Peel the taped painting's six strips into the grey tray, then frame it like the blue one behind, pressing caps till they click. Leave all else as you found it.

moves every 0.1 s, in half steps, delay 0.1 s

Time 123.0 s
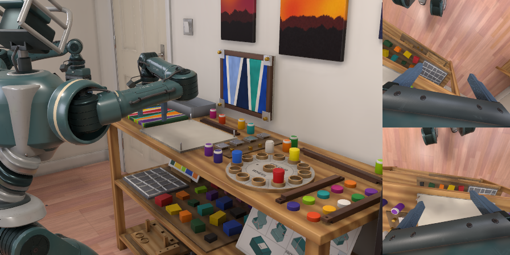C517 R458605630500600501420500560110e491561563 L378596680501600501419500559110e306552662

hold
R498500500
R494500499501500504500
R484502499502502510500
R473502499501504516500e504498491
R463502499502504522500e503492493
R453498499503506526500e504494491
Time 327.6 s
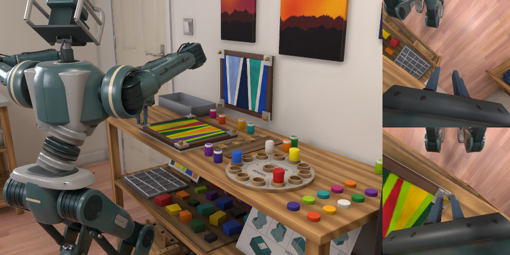C517 R442626684500600500402500522021e499549641 L358607714500600500410500543030e286561692

R500496500
R500490500
R500484500
R500482500
R500488500
hold
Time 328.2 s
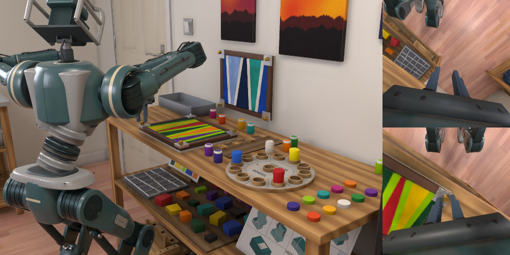C517 R442623684500600500402500521021e499547640 L358607714500600500410500543030e286561692

hold
R500498500500500500479
hold
R500500500
hold
hold
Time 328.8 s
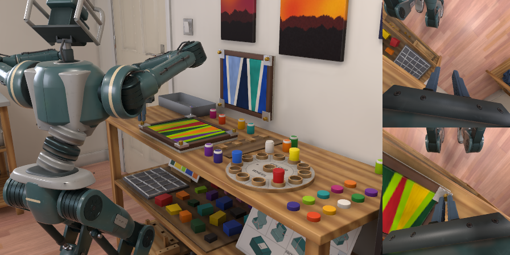C517 R442622684500600500402500521000e499547640 L358607714500600500410500543030e286561692

hold
R500502500
R500512500
R500522500
R500526500
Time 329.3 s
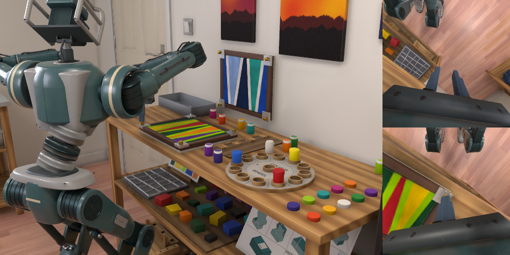C517 R442624684500600500402500522000e499548640 L357607714500600501410500543030e286561692

R502534500
R502536500
hold
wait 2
R502518500
R504500499498500500517e499492496
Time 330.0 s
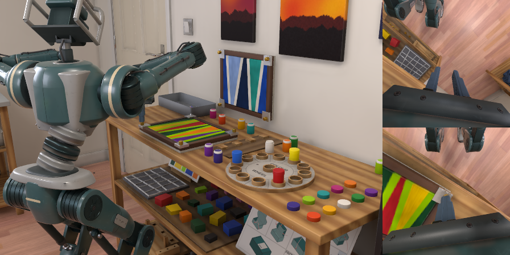C517 R441624684500600501402500522000e499548640 L357607713500600501410500543030e286562692

R511490496500500500500
R524484489502500500530
R555482477
R583486466
R605492455
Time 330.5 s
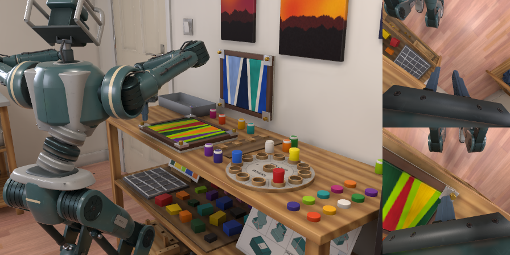C517 R450621681500600501402500522002e507547630 L357607714500600500410500543030e286562692

R616496449e559512395
R622500448e552516388
R620500448e541524388
R620500446e532530390
R622500448e522532394
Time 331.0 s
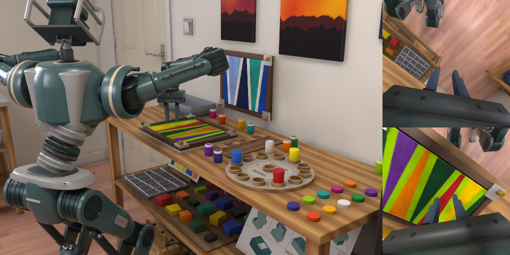C517 R482620667499600501402499522030e520553599 L358607714500600500410500543030e286562692

R622500448
R624502447
R622500448
R623500450
R623500450
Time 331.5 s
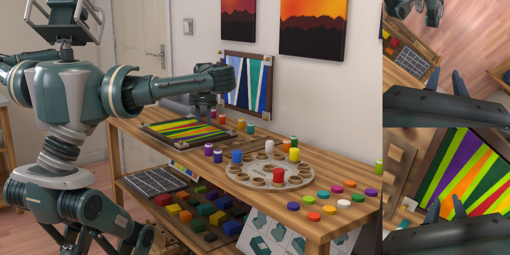C517 R511620654499600501402499522030e521561579 L358607714500600500410500543030e286561692

R625500449
R625498449
R623498450
R621502450
R617502451e499494506
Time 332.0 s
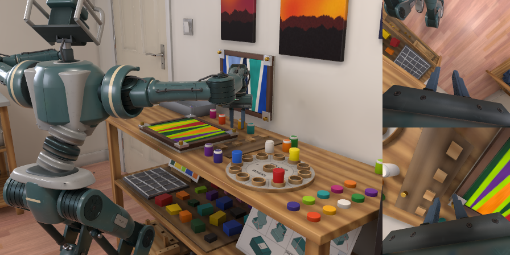C517 R544620640499600501402499522030e520567568 L358607714500600500410500543030e286561692

R604506457e503488514
R585508467
R559510478
R536508487
R518502497
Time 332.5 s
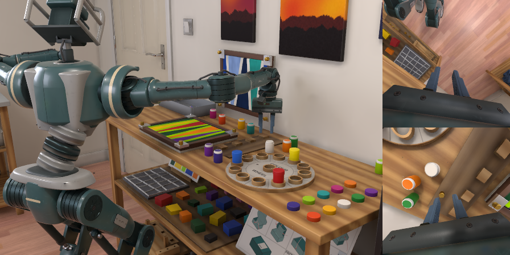C517 R569622628499600500402499522030e521566572 L358607714500600501410500543030e286561692

R506500501
hold
hold
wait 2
R498500502
hold
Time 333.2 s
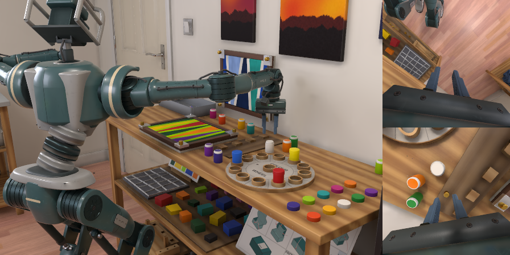C517 R570623628500600500402500522030e521565572 L358607714500600500410500543030e286561692

hold
hold
R500514502
R502530502
R502538502
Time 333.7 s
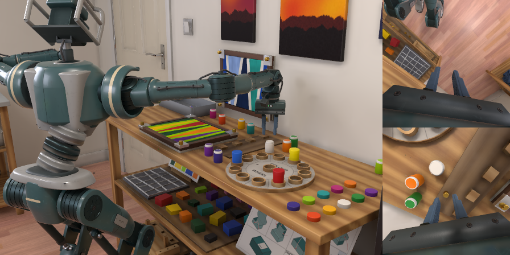C517 R570625629500600500402500522030e521566572 L358607714500600500410500543030e286561692

R500538502
R500530502
R500522502500500500470
hold
hold
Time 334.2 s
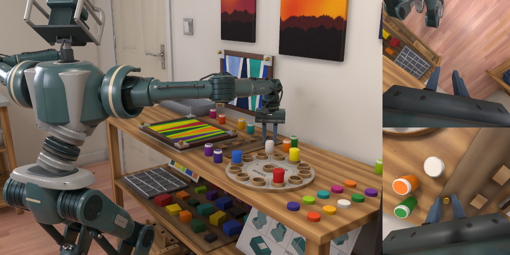C517 R571633629500600500402500522017e521567574 L358607714500600500410500543030e286561692

hold
hold
R500488500
R498474502
R493454507
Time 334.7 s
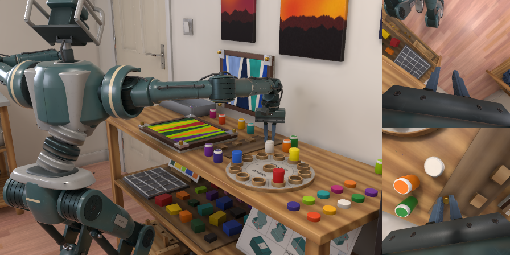C517 R571630629500600500402500522015e521567574 L358607714500600500410500543030e286561692

R485442517
R469448539
R453462560
R436482580
R424494592
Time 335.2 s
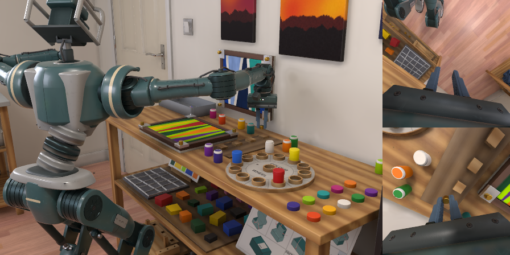C517 R563619639500600500402500522015e521564576 L358607714500600500410500543030e286561692

R419500597e503474558
R417500600
R419500599
R419502599
R419500599
